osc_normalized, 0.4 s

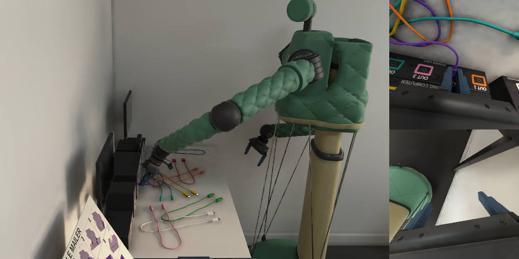R 247 -225 -5, 33 -15 -93, 68 -65 34, 110. L 813 341 44, 45 8 -89, -17 99 0, 11. Base. Camera 412 2043 889, 9 -95 -31, -99 -11 4

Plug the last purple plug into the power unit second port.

[-0.002, -0.001, 0.000, 0.000, 0.000, 0.000, -1.00, -0.004, -0.001, 0.003, 0.003, -0.005, 0.001, 0.33, 0.000, 0.000, 0.000]
